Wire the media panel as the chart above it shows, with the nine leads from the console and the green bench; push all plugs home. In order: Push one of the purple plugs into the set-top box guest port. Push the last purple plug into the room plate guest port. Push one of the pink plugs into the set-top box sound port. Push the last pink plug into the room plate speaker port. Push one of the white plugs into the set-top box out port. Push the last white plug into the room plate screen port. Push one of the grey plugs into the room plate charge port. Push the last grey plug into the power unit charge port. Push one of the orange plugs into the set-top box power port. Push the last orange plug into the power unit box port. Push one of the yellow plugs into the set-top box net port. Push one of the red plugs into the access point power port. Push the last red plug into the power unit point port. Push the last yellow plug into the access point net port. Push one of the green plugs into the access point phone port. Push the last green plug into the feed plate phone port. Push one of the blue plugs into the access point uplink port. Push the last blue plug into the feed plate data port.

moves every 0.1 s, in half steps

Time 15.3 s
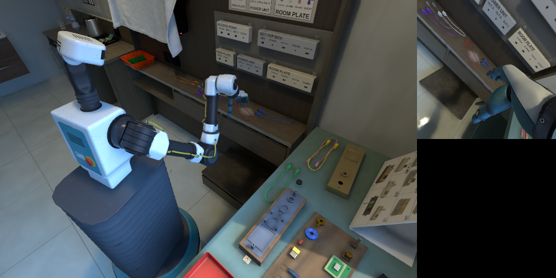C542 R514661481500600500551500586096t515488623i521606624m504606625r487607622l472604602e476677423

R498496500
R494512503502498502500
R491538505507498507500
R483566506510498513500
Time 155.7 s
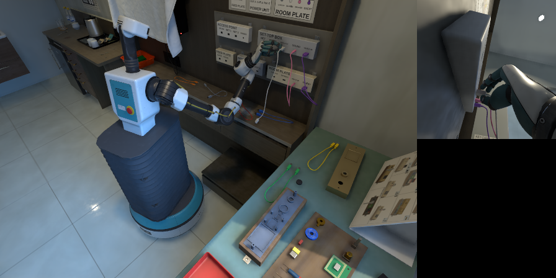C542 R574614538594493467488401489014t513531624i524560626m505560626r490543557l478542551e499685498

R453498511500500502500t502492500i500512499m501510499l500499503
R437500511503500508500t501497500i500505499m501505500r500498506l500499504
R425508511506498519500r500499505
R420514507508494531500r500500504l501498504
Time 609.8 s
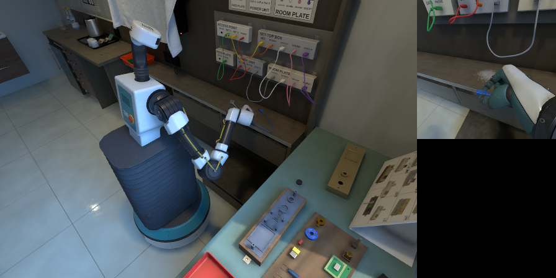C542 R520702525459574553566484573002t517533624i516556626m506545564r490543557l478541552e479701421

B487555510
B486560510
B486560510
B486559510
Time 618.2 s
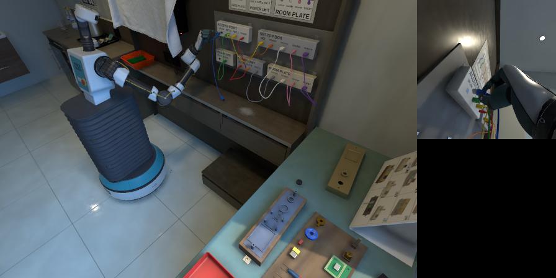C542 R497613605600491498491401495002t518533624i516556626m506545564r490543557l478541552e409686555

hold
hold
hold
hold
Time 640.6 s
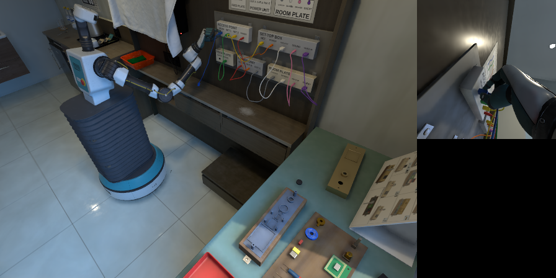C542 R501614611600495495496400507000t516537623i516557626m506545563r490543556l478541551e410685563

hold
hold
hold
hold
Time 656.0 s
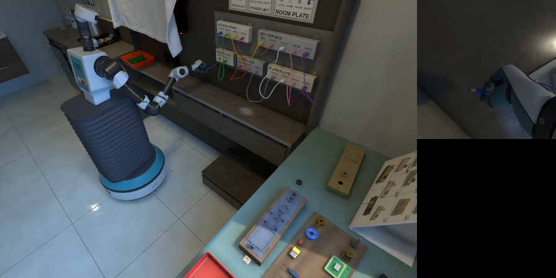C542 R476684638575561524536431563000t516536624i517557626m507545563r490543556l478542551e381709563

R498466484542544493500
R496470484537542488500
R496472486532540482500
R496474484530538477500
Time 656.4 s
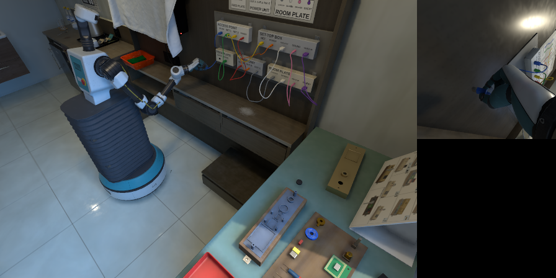C542 R477678635585550515544415530000t517536624i516557626m507545563r490543556l478542551e376711569

R498472482527538473500t500515495
R498468480526536467500
R495460476526536461500
R489456475523532455500
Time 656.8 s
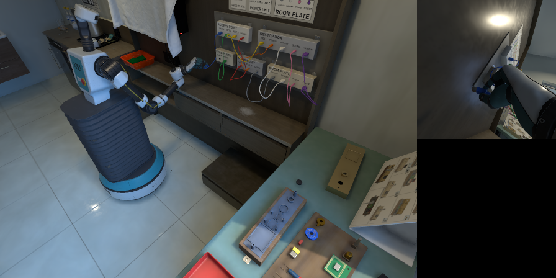C542 R477672630596528499529404503000t517536624i516557625m507545563r490543556l478542551e377710571

R485448476522528449500
R487450473519524452500
R495454470515518458500
R512464464511512471500
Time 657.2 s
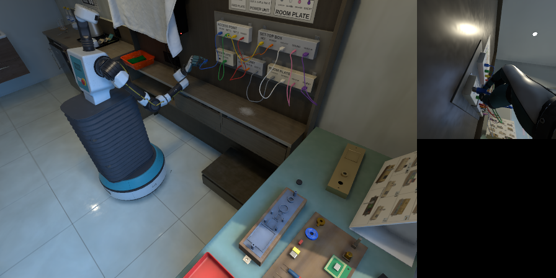C542 R475662625599501485499401488000t517536624i516557625m507545563r490543556l478542551e382707573

R535472458506506483500t499515495
R551480456
R555484455
R554486458
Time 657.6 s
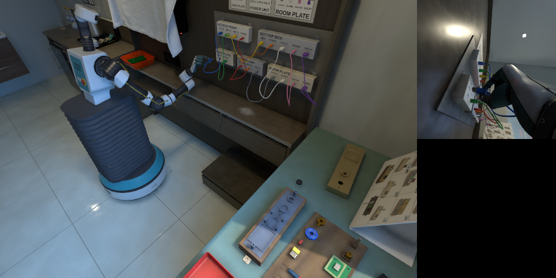C542 R485657615598491481488402485000t517536624i516557625m507545563r490543556l478542551e391703568

R546488463
R533490474
R515494486
hold
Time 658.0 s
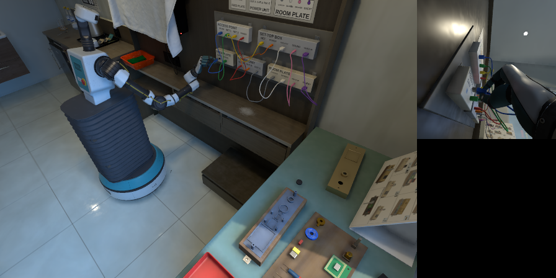C542 R492656610598491481488402485000t517536624i516557625m507545563r490543556l478542551e395700564

hold
hold
hold
R498496504492500503500
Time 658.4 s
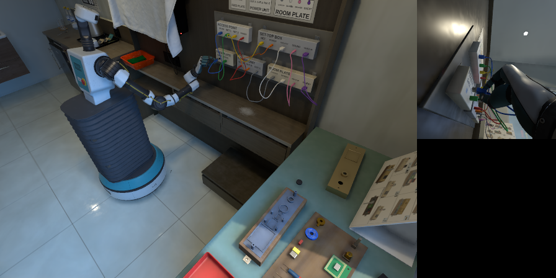C542 R492656610598491481488402485000t517536624i516557625m507545563r490543556l478542551e395700564

R501496508485502506500
R503496508481502506500t499515495i503484494
R505496507483500506500
R502496504489500505500
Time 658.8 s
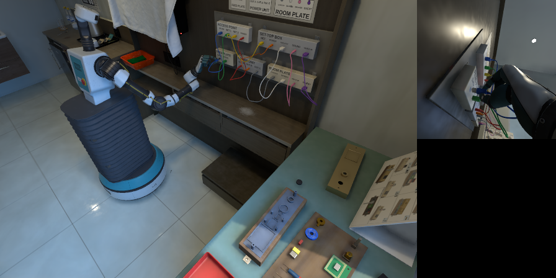C542 R493656611598493481492400496000t516536624i516557626m507545563r490543556l478542551e395700563

R498496500
hold
hold
hold
R496496500506500497500
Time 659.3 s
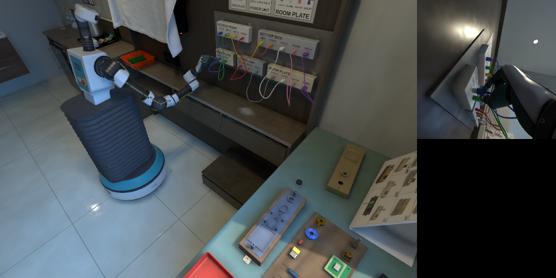C542 R494656611598494481493400498000t515536624i517557626m507545563r490543556l478542551e395700562

R496496500512498497500
R498496500514498496500
R498496498514498496500
R498496498510500497500
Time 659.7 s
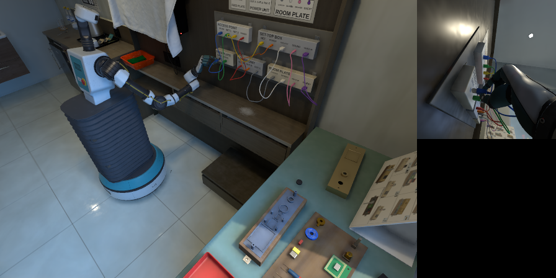C542 R494656611598493482491401489000t515536624i517557626m507545563r490543556l478542551e396700564

hold
hold
hold
R498496502
hold
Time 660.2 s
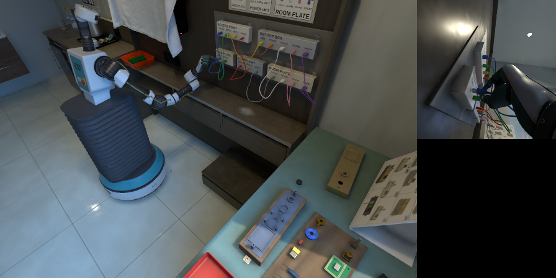C542 R494656611598493481491401488000t515536624i517557626m507545563r490543556l478542551e396699565

R500496504
hold
R500496504
R500496504
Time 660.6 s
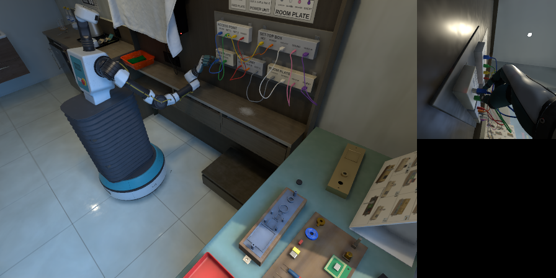C542 R494657612598493481491401488000t515536624i517557626m507545563r490543556l478542551e396699566

R503496506
hold
R500496502
R500496502500500502500
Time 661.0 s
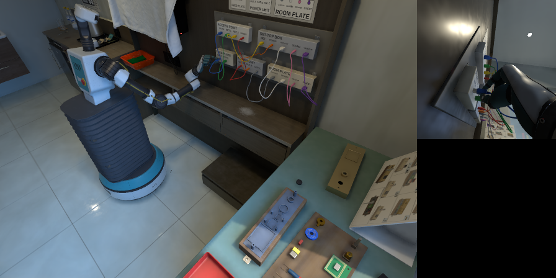C542 R495656613598493481491401488000t515536624i516557626m507545563r490543556l478542551e396699567

hold
hold
hold
Rt503524490i504475488m500500501r500500501
Rt505535481i507465479
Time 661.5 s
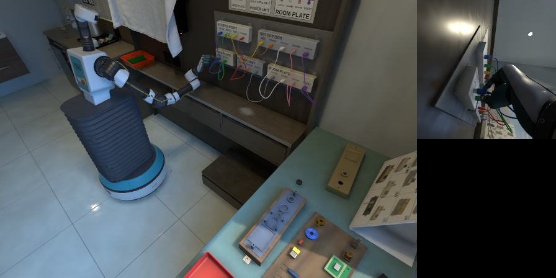C542 R495656613598494481491401488000t515536624i516557626m507545563r490543556l478542551e396699567

R502500504t505536481i507464479
R507502507t505536481i507464478m500500499
R510504513r500500499
R514506515500500500500
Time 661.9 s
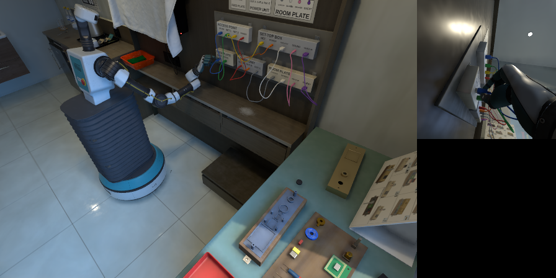C542 R496657614598493481491401488000t514537624i516557625m507545563r490543557l478542551e397698569

R514508517
R516510516
Rt508533483
hold
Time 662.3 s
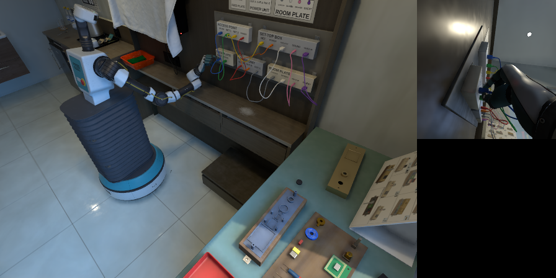C542 R497657615598493481490401487000t512540623i516559626m507545563r490543556l478542551e398696572

R507508507
Rt509531484
hold
R507506507t509529485i508462479
R505504506498500502500t504515495i503480493
R498498502500500500500t500499500i500501500
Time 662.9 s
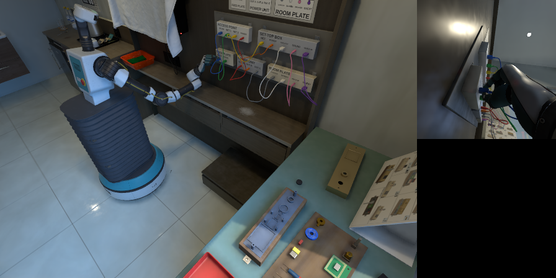C542 R497657615598492480490401487000t512540623i515560626m507545563r490543556l478542551e398696572

R498498500t500498500i500502500
R498496500t500496500i499504500
R490496501t502487501i500509499m500499503r500499502l500499502
R476494501t502479501i500518498m500499504r500499504l500499503
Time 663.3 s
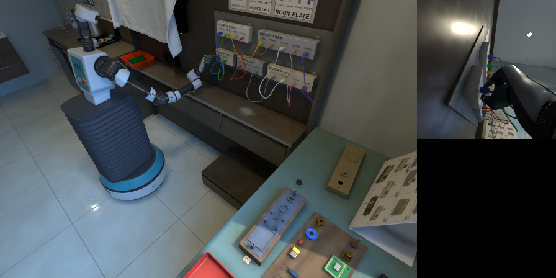C542 R497658616598493481490401487006t512534623i515566626m507544563r490542556l478542551e397697571

R462496506t502482501i500513499m499501506r500497505l501498506
R451496514i500506500m500499507r500499506l500499504
R440500523t501496500i500499500m500500506l500500503
R433498530m500499505r500501503l500500502
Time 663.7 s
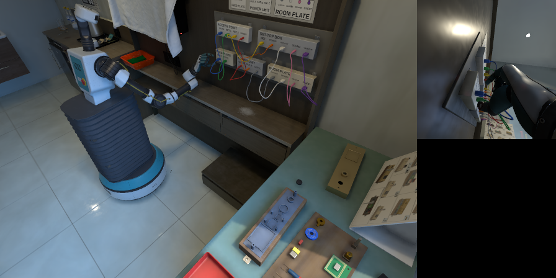C542 R488658619598493481490401487029t514517624i515578625m507543571r490540563l478540557e392701572

R430498520i500499500r500500502
R428496500r500500502
R425496476l501500501
R426496454r500500501
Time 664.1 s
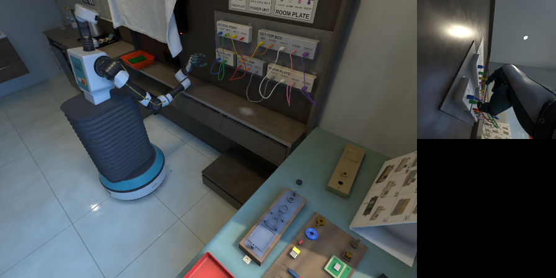C542 R476658620598493480490401487028t514517624i515577625m506543574r490541565l478540558e383707569

R431496445
R442496450l500499501
R460494466
hold
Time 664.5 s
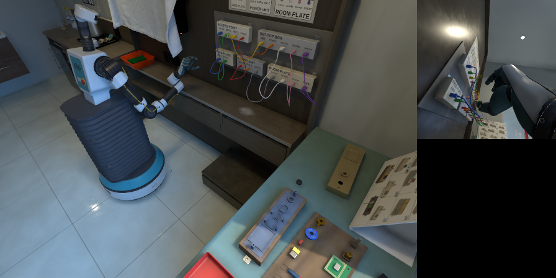C542 R463658610598493481490401487028t514517624i515577625m506543574r490540566l479539559e376712558

R496496496
hold
hold
hold
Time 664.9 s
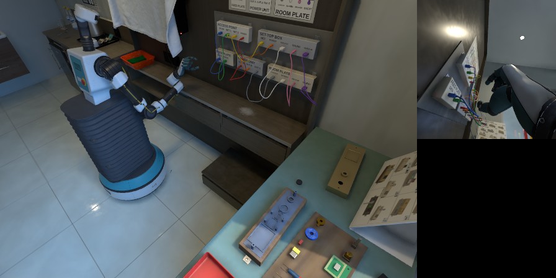C542 R462658609598493480490401487028t514517624i515577625m506543574r490540566l479539560e376712558

hold
hold
hold
hold
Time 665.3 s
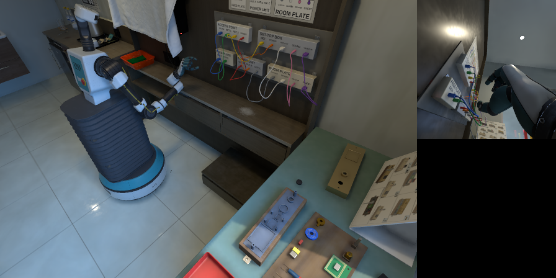C542 R462658609598493480490401487028t514517624i515577625m506543574r490540566l479539560e376712558

hold
hold
hold
hold
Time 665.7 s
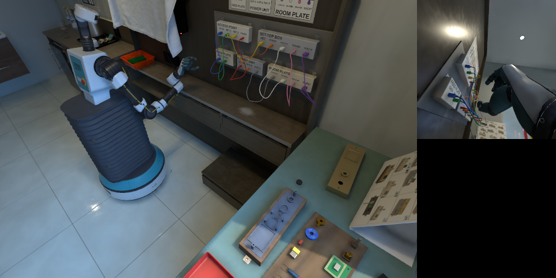C542 R462658609598493480490401487028t514517624i515577625m506543574r490540566l479539560e376712558

done
